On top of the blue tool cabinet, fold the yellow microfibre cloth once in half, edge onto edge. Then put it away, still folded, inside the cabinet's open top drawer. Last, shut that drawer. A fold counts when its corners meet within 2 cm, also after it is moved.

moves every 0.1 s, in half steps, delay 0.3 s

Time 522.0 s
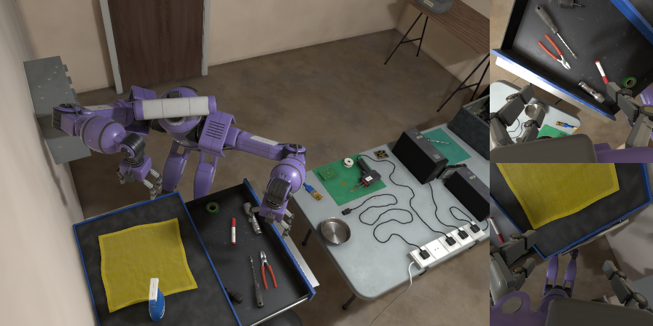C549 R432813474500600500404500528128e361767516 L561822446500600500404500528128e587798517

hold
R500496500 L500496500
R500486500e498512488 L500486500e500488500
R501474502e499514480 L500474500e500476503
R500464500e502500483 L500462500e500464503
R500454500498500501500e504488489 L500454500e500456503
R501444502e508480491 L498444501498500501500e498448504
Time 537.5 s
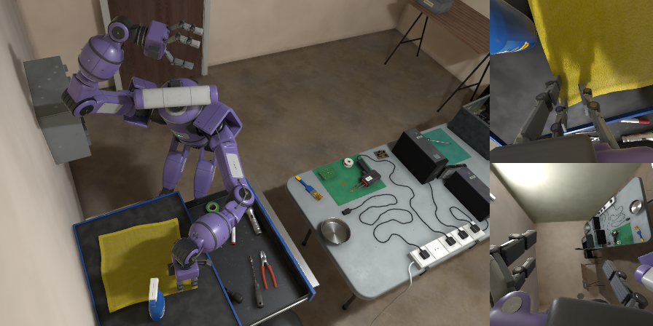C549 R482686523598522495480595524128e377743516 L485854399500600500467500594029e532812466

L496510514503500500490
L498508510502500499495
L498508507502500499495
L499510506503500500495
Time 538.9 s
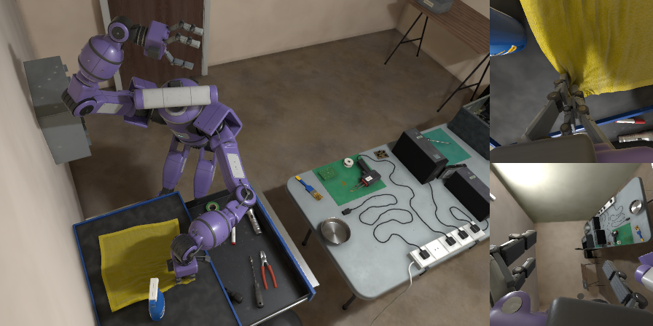C549 R482686523598522495480595524128e377744516 L484854403500600501467499595001e534813467

L475436567e524440511
L471452578e527460514
L467472586e523468512
L467500589e523478512
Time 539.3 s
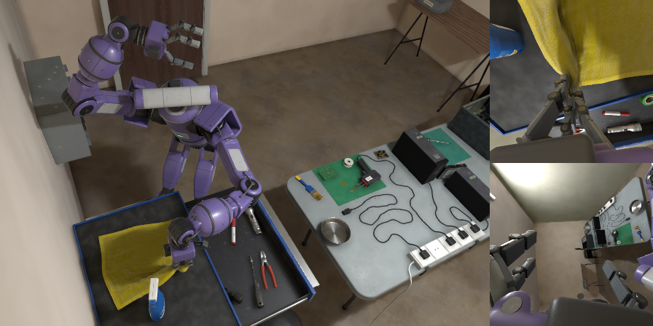C549 R482686523598522495480595524128e377743516 L480840412500600500467500595001e538801468

L465522587e518494509
L469540582
L471544572
L479542556
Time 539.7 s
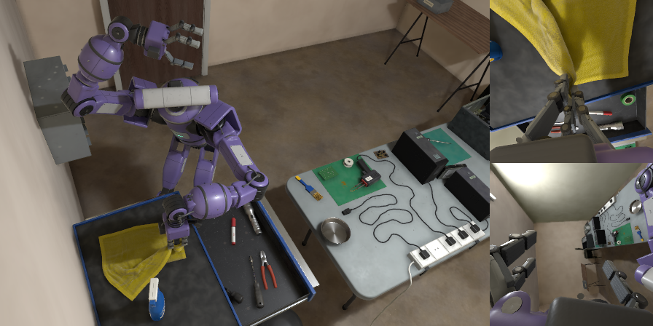C549 R482686523598521495480595524128e377743516 L474835428500600499467501595001e544793471

L486536540
L490526526
L494518515
L497508505
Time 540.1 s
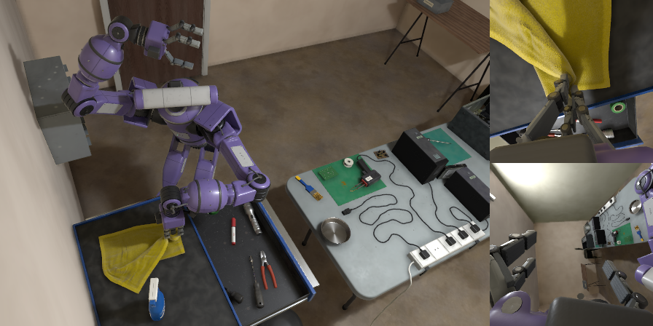C549 R482686523598522495480595524128e377743516 L468845445500600500467500595001e546796472

hold
L500500500
hold
L500500503
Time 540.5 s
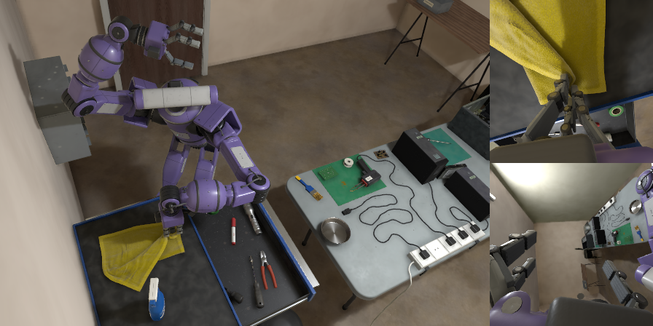C549 R482686523598522495480595524128e377743516 L467848447500600500467500595001e546798472

L497500505
L493500511
L491500515
L491500515500500500519
hold
L500500503
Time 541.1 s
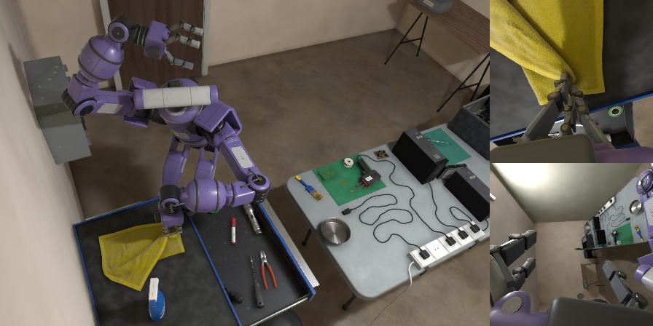C549 R482686523598522495480595524128e377744516 L466848449500600500467500594001e546798472

hold
hold
hold
hold
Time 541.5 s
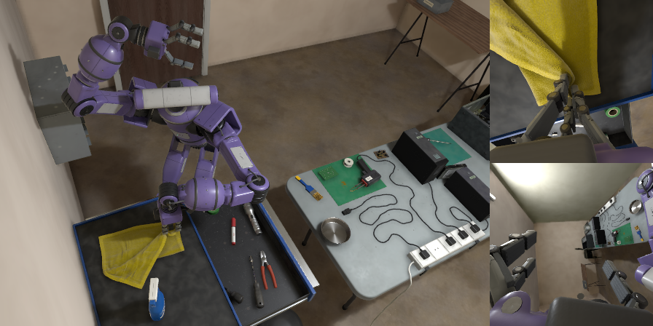C549 R482686523598522495480595524128e377744516 L465848451500600500467500594006e546798472

hold
L498494504500500500505
L496484508500500500510
L496464508
L496448501500498500500
L485452469500492500500
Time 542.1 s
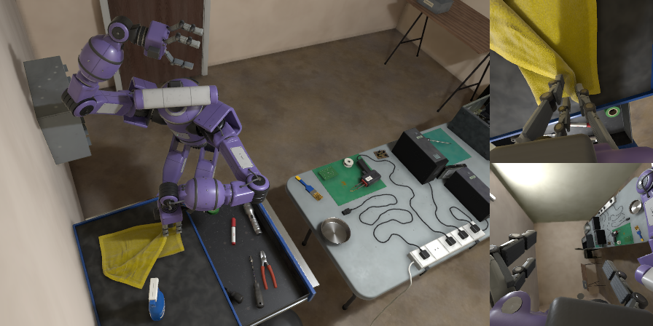C549 R482686523598522495480595524128e377744516 L465848451500600500467500594020e546798472

L471472436500488500500e452486479
L459490415500482500500
L453498407499478498500
L450502404499478498500
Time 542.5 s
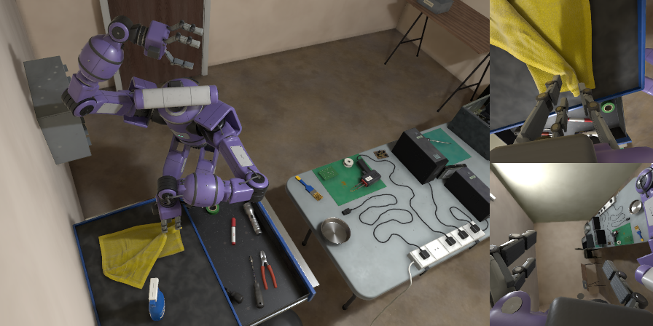C549 R483686523598522495480595524128e377744516 L463838449500600500465500594030e543795471

L450502404497478500500
L450504404497478500500
L450504404496476501500
L449506402496476501500e400488494
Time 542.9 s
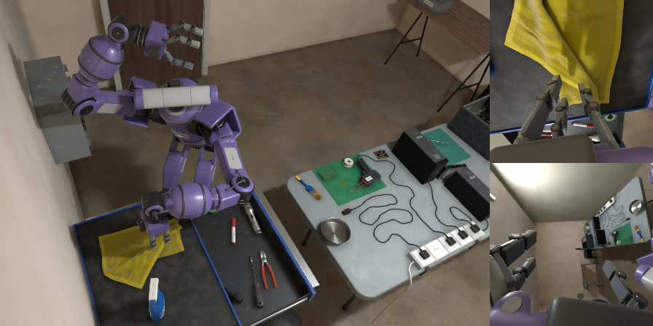C549 R482686523598522495480595525128e377743516 L454837430500600501452499587030e527794465

L454510409496478501500
L468526438497486500500
L483540470497492500500
L496540488
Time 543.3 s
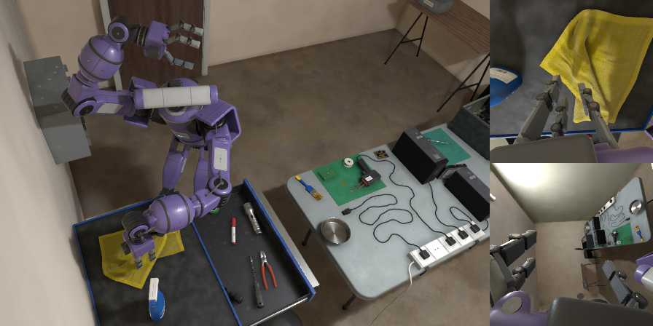C549 R482686523597522495480595524128e377743516 L443838409500600502437499578030e506793462

L502528496
L502514499
hold
hold
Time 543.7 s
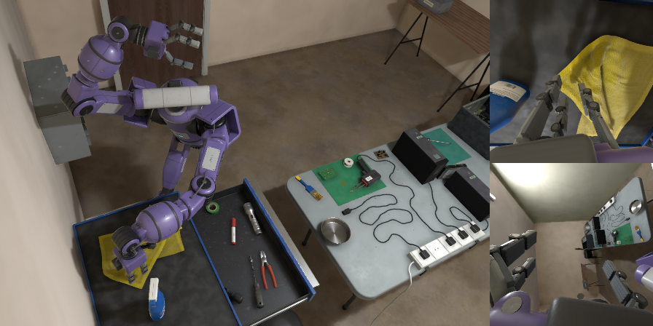C549 R482686523598522495480595524128e377743516 L438845401500600501431499573030e494795462

hold
L501510504499498498500
L502520512499496498500
L500530513500496500500
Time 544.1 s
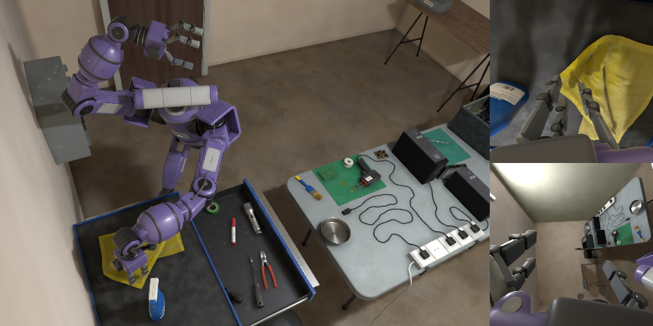C549 R482686523598522495480595524128e377743516 L438846401500600500431500573030e495796462

L499532508
L500530503500498500500
L500520500500498500490
L498510501
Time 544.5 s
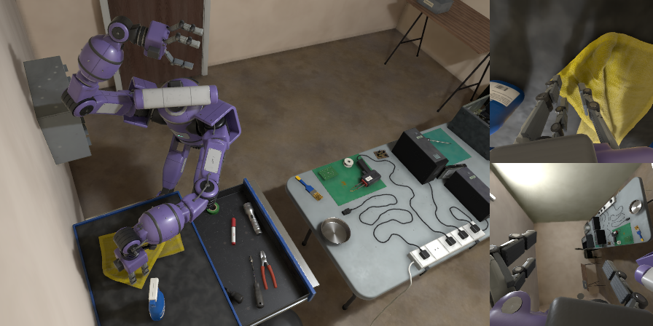C549 R482686523598522495480595524128e377743516 L438850402501600500430501571030e497799462

L498506501500500500490
L495508504
L495508507500500500490
L494506508500500500490
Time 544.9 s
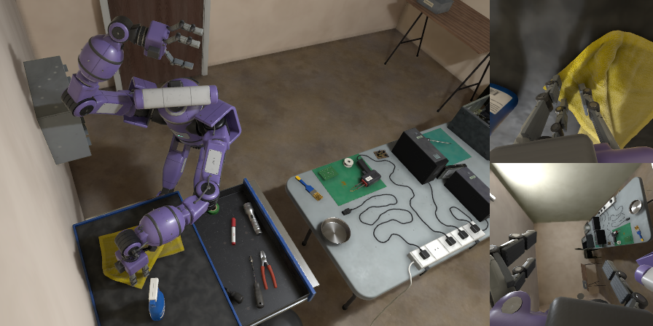C549 R482686523598522495480595524128e377743516 L438854403501600500429501571030e498801462

L492506509500500500492
L492506509501500502495
L494506505
L495506504
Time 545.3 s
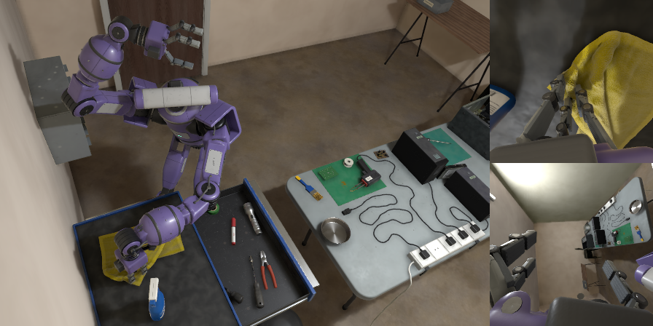C549 R482686523598522495480595524128e377743516 L437855404500600499429501571009e498802462

hold
hold
L498504501
hold
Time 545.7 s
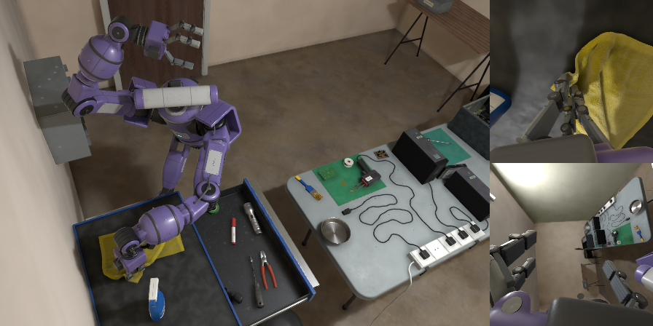C549 R482686523598522495480595524128e377743516 L436855405500600499429500570000e499802462

hold
L497492503
L492478506
L484454515e496470501
L475438526
L460438540
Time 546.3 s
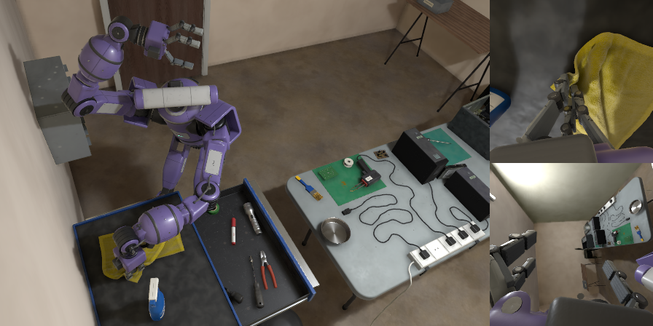C549 R482686523598522495480595524128e377743516 L435854406500600500429500570000e498802462

L449458552
L443486557
L443512557
L452526549
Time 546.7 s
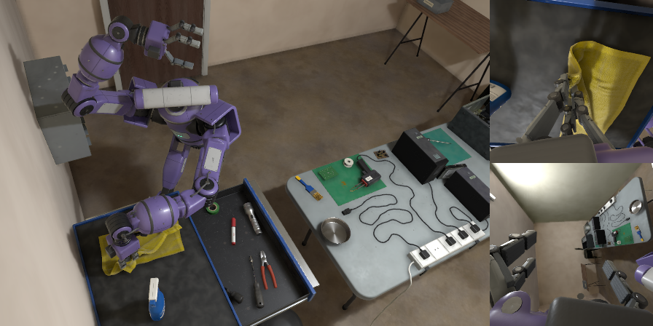C549 R483686523598522495480595524128e377743516 L430843411500600499429500570000e496796462

L463528537
L476524525
L489516512
L495506504
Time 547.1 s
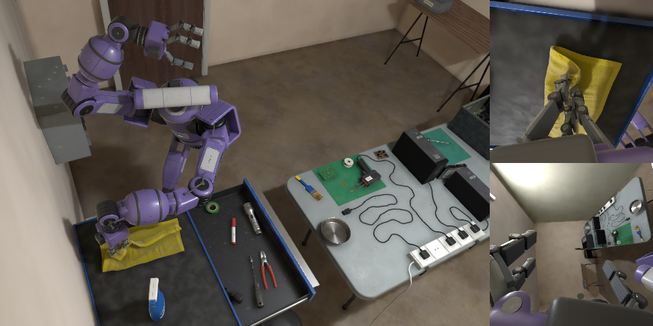C549 R482686523598522495480595524128e377743516 L417844424500600499429501570000e492797462

hold
hold
hold
L495500507
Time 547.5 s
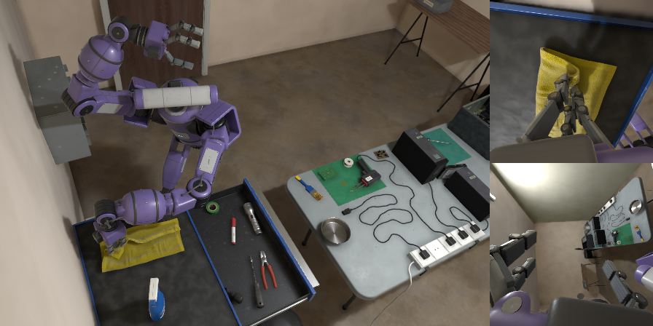C549 R482686523598522495480595524128e377743516 L415847427500600500429500570000e490799462

L489500514e492492499
L485500517
L487500516500500500520
L492500509
hold
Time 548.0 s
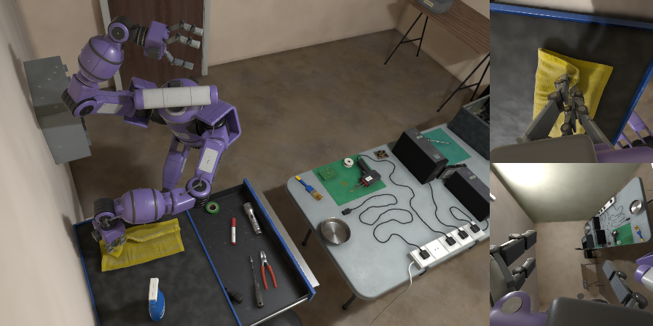C549 R482686523598522495480595524128e377744516 L413847429500600500429500571000e490799462

hold
hold
hold
hold
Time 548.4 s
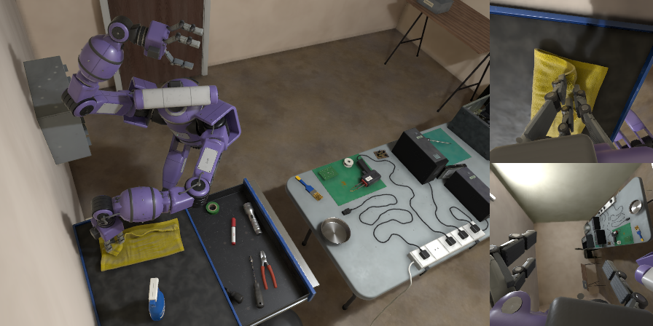C549 R482686523598522495480595524128e377743516 L412847430500600500429500571015e489798463

L500502500
hold
hold
hold
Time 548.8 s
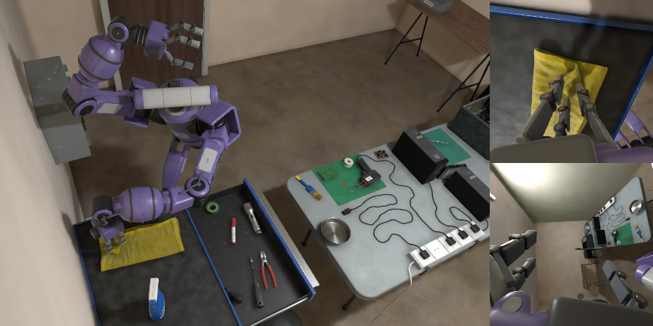C549 R482686523598522495480595524128e377744516 L412847430500600500429500571020e489798463

L500494500500500500503
L502488499500500500497
L502482490
L506482479500500500480
L512490464
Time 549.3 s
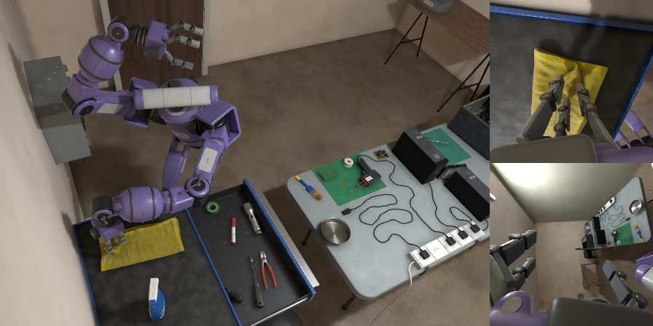C549 R482686523598522495480595524128e377744516 L412846430500600500429500571020e489798463

L518504452
L516518459
L510530474
L503536487
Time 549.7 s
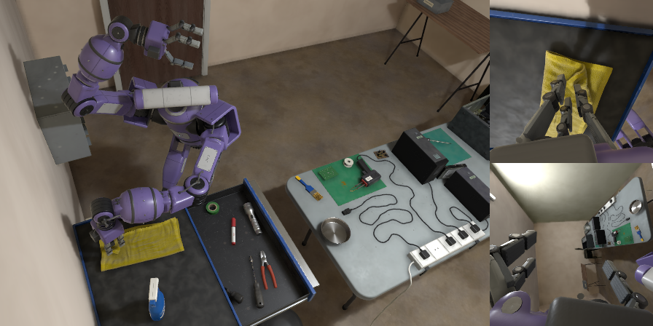C549 R482686523598522495480595524128e377744516 L413844426500600500429500571012e488796463

L497534497
L486522511
L475508523
L467500532
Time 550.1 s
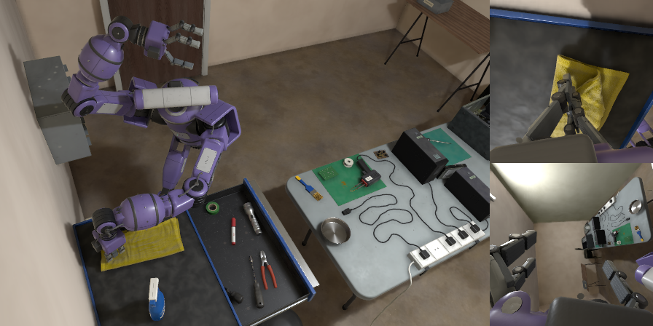C549 R482686523598522495480595524128e377744516 L415850419500600500429500571000e487799463

L465498536
L463496537e477490503
L462494539e475488505
L460492540e471496506
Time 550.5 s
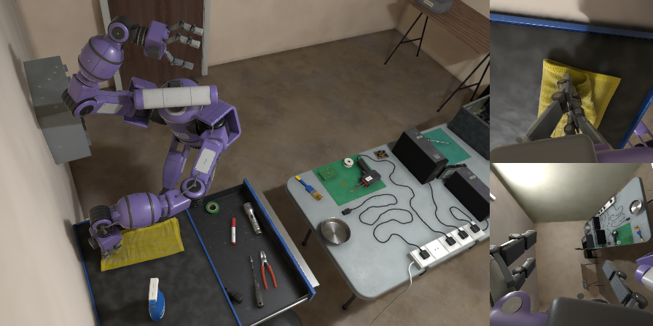C549 R482686523598522495480595524128e377743516 L410852425500600500429500571000e485801463

L460488540e469498507
L464478535e472488507
L471468528
L486460514
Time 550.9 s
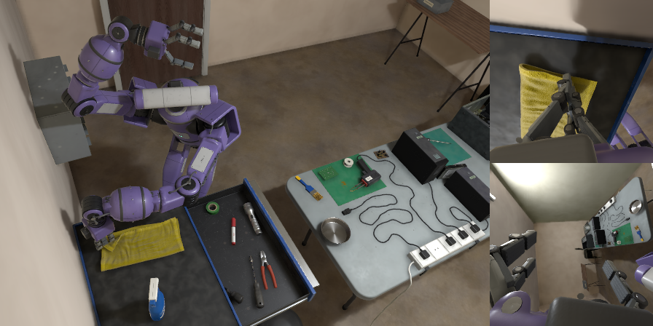C549 R482686523598522495480595524128e377743516 L401851433500600500429500571000e480800465

L498458501
L505474496
hold
L500500500
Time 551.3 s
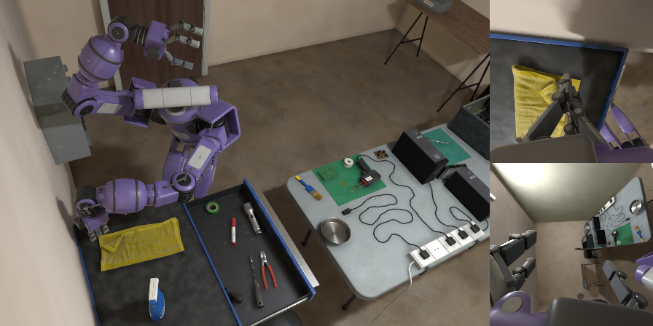C549 R482686523598522495480595524128e377744516 L396843438500600499429500570000e475796466

hold
hold
hold
hold
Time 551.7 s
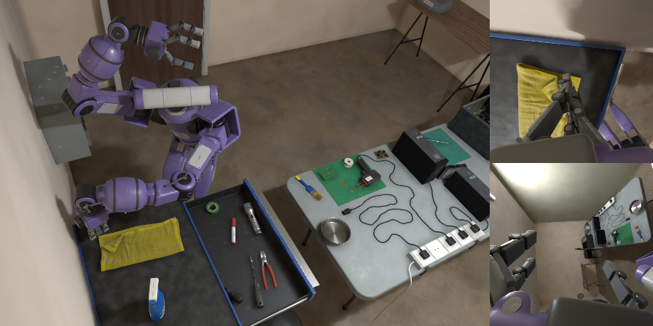C549 R482686523598522495480595524128e377744516 L397841437500600500429500571000e475795466

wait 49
L512500490
L525502477
L545504461
L559506449
L565510444
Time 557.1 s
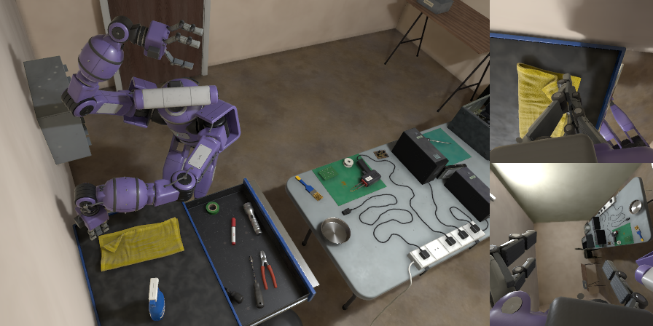C549 R482686523598522495480595524128e377744516 L398841437500600500429500571000e476795466

L562516447
L551522456
L538528467e525508495
L520536484e512510496
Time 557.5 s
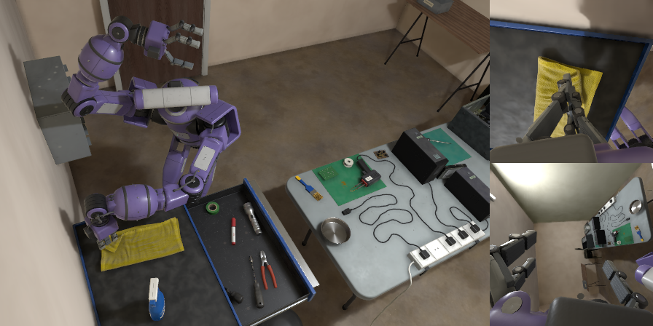C549 R482686523598522495480595524128e377744516 L408842428500600500429500571000e484796464

L503538497
L486528514
L472510526
L466502531
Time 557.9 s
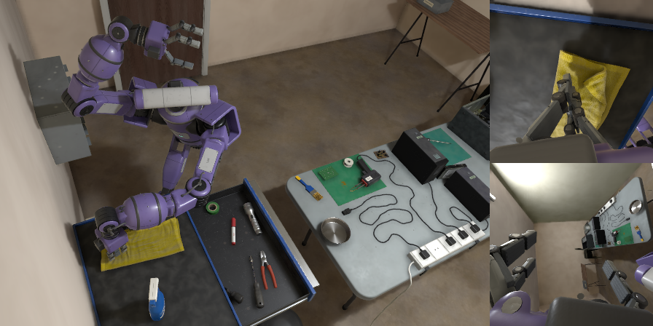C549 R483686523598522495480595524128e377743516 L418848419500600500429500571000e490798463

L462498533
L461498534
L459498536
L456494538
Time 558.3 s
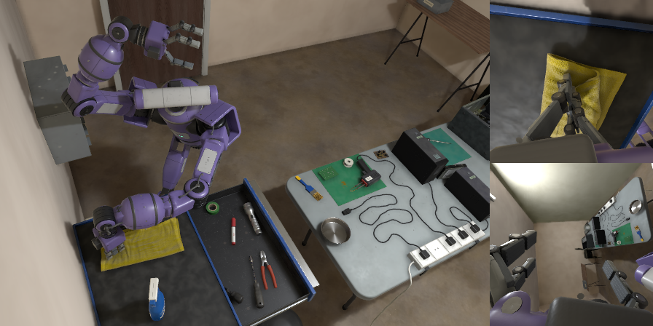C549 R482686523598522495480595524128e377743516 L413852424500600500429500571000e487801463

L455488539
L456478538
L464468532e471476508
L483458517
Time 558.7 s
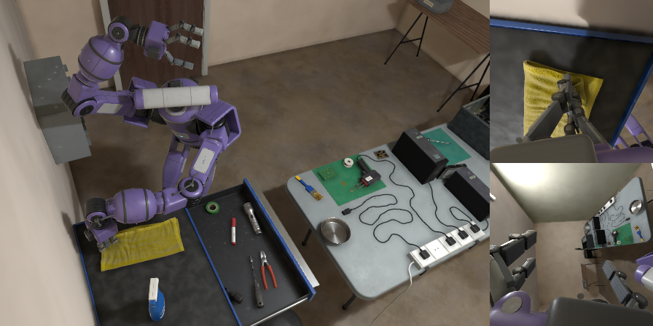C549 R482686523598522495480595524128e377743516 L404852432500600499429500570000e481801464

L500454500
L505470496
hold
hold
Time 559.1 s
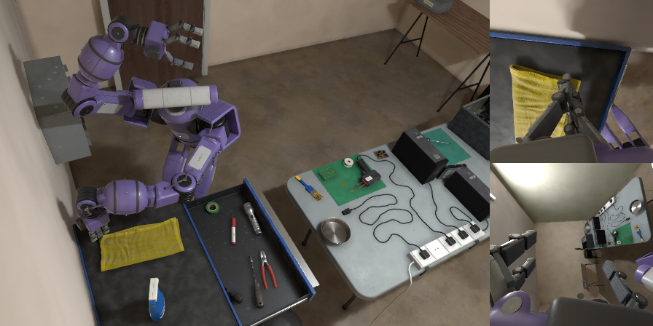C549 R482686523598522495480595524128e378744516 L397845438500600499429501570000e476797466

L499500498
hold
hold
hold
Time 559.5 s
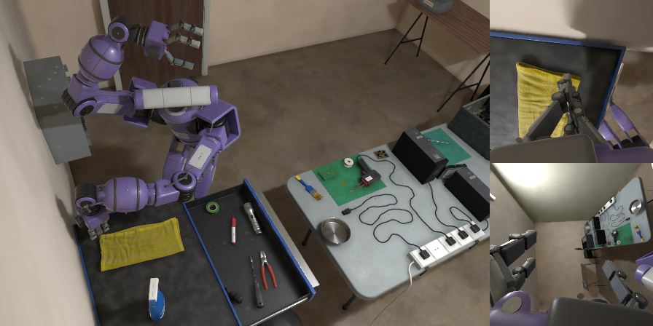C549 R482686523598522495480595524128e377744516 L398841438500600500429500571000e476795466

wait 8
L511500501500496500500
L524500504500490500510
L543498506500480500508
L560496508500470500511
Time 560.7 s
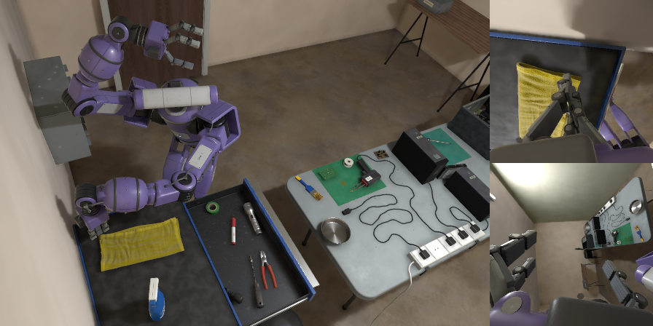C549 R482686523598522495480595524128e377744516 L398841438500600500429500570000e475795466

L572496509502466499500
L573496510502466499515
L573496510502464499500e577498494
L573496510502464499514e574486496
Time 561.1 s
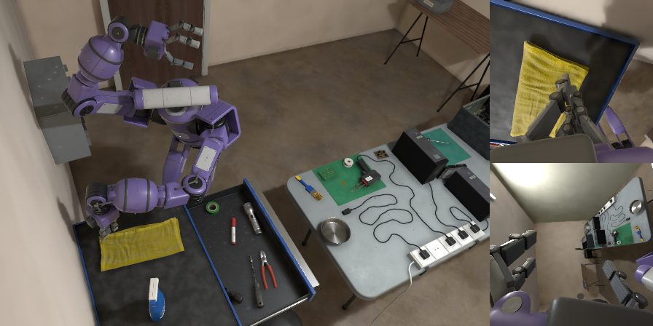C549 R482686523598522495480595524128e377744516 L408840439500600499418500557003e485796463

L574496509502464499500e578486501
L574496509502464499505
L573496508502464499500
L573500510503464500504
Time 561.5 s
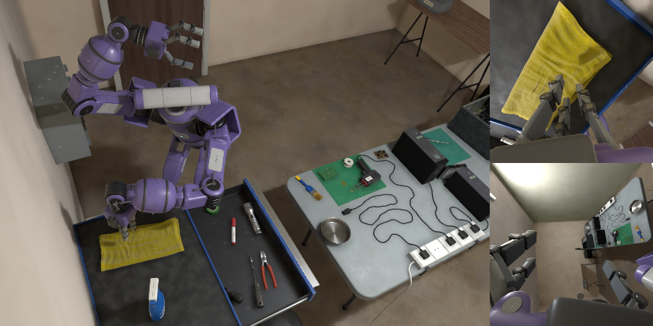C549 R482686523598521495480595525128e377743516 L424840441500600499406501533020e502795462

L573496510501466502500
L574498509502466499505
L573498510502464499500
L573498510502464499504
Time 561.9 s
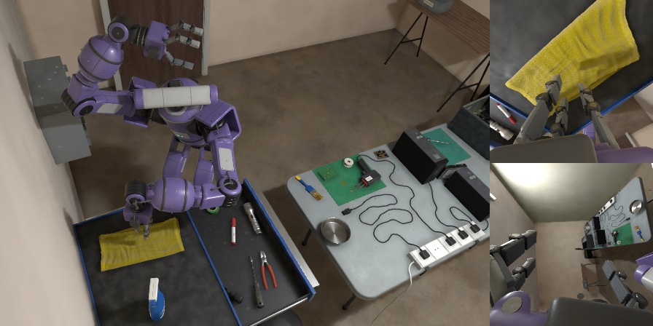C549 R482686523598521495480595524128e377743516 L440839443500600499400500506029e518795463

L572498509502464499500e567484525
L569502508502468499500e563488526
L546518506502478499500e544502519
L523536502502490499500
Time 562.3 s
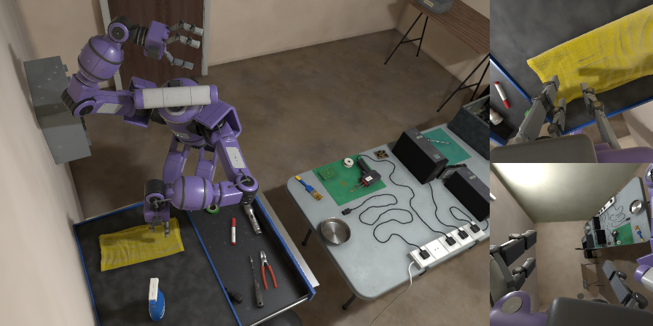C549 R482686523598521495480595524128e377743516 L456839445500600500402500479039e534795467

L507536499
L500524500500500500500
L500512500
L500504500
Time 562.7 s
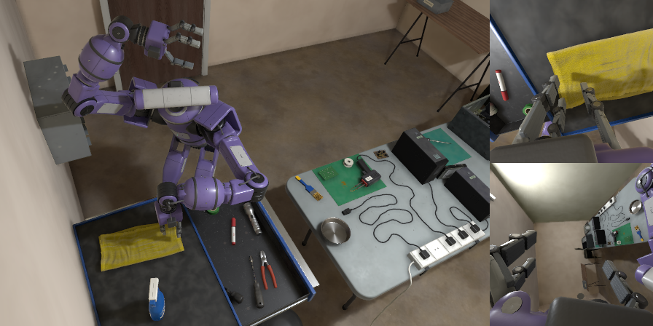C549 R483686523598522495480595524128e378744516 L465844446500600500406500466039e544794471

hold
hold
L500510503
L501522504
L503530503
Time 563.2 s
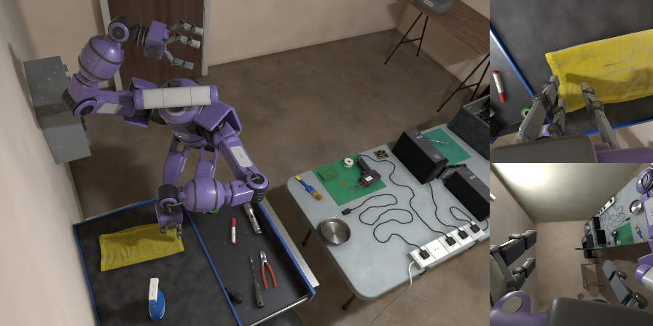C549 R482686523598522495480595524128e378744516 L465846446500600500406500466039e544796471

L501532502
L501526502
L498518501498500501488
L497510500
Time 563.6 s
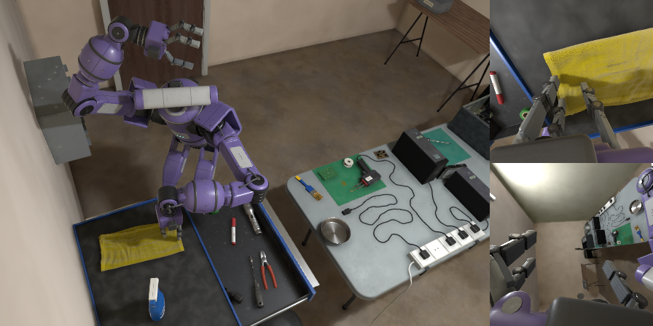C549 R482686523598522495480595524128e378744516 L465850447500600500406500466039e545797471

L497508500500500500490
L493508498
L489508496500500500490
L488508494500500500490
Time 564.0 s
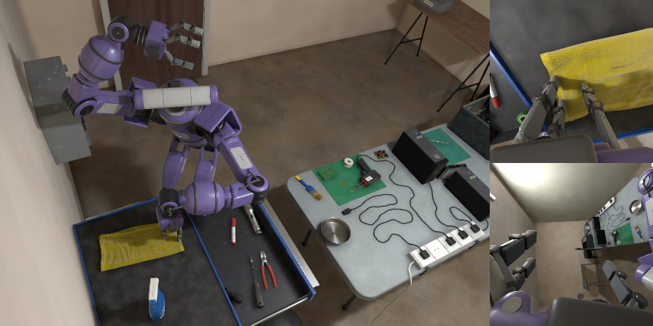C549 R482686523598522495480595524128e378744516 L465853447500600499406500466039e545799472

L485508494500500500490
L485508494501500502490
L488508494501500502490
L492508496500500500491
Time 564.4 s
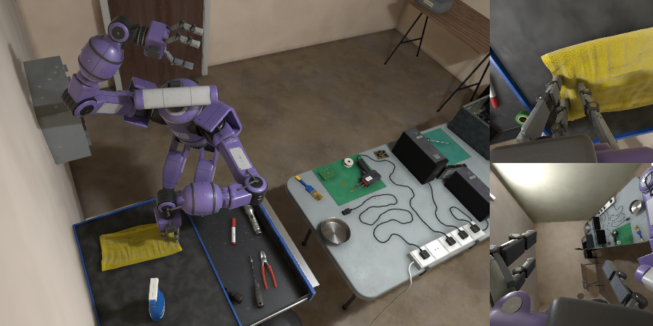C549 R482686523598522495480595524128e378744516 L464854447500600500406500466029e543800471

L495508497500500500490
L496508498498500501491
L499508498498500501495
hold
